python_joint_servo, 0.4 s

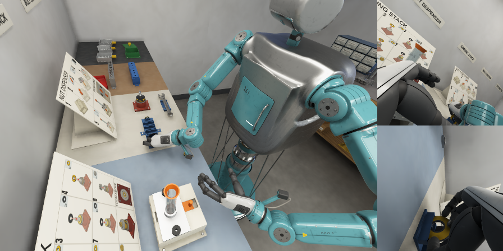R joints 51 -3 -74 67 -20 -102 49, 537 -80 29, 13 -71 -69, 98 0 19, 27, tips 16 17 107, 16 76 108, 6 43 74. L joints -1 68 -31 106 17 38 112, 393 224 155, 3 -100 -6, -98 -2 -21, 96, tips 15 12 123, 21 -106 124, 4 -106 125. Torso joints 347. Base. Camera 631 441 641, -32 -65 -69, -93 36 10
right.servo_j([0.888, -0.056, -1.292, 1.177, -0.354, -1.774, 0.852])
right.gripper.move(0.027)
right.move_thumb(0.016, 0.017, 0.107)
right.move_index(0.016, 0.076, 0.108)
right.move_middle(0.006, 0.043, 0.074)
left.servo_j([-0.011, 1.191, -0.543, 1.851, 0.297, 0.660, 1.956])
left.gripper.move(0.096)
left.move_thumb(0.015, 0.012, 0.123)
left.move_index(0.021, -0.106, 0.124)
left.move_middle(0.004, -0.106, 0.125)
torso.move(0.347)
base.move(0.000, 0.000, 0.000)

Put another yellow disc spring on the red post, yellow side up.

right.servo_j([0.893, -0.052, -1.287, 1.197, -0.351, -1.788, 0.839])
right.gripper.move(0.012)
right.move_thumb(0.016, 0.021, 0.106)
right.move_index(0.017, 0.071, 0.107)
right.move_middle(0.006, 0.043, 0.071)
